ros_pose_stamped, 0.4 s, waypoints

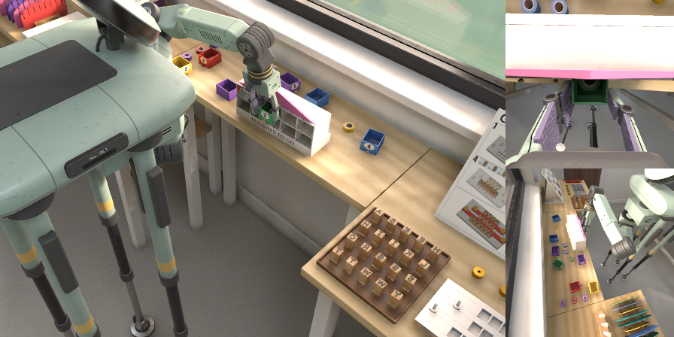R 530 -79 1009, 23 1 -97, 6 -100 0, 49. Base. Camera -265 -789 1862, 51 48 -71, 70 -71 2
pose: {position: {x: 0.5301, y: -0.0795, z: 1.0093}, orientation: {x: -0.993, y: -0.030, z: -0.115, w: 0.003}}
gripper: {position: 0.0491}
base: {forward: 0.0000, left: 0.0000, turn_left: 0.000}

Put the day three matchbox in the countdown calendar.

pose: {position: {x: 0.5299, y: -0.0794, z: 1.0098}, orientation: {x: -0.992, y: -0.033, z: -0.120, w: 0.003}}
gripper: {position: 0.0641}
base: {forward: 0.0001, left: 0.0007, turn_left: 0.000}
